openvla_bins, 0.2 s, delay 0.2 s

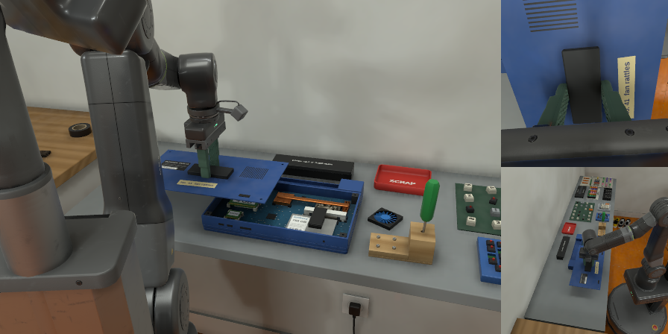R -92 1 1082, 6 88 47, -34 46 -82, 39. Base. Camera 1438, -5 -88 -47

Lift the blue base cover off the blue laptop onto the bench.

92 123 140 128 128 128 68 128 128 128
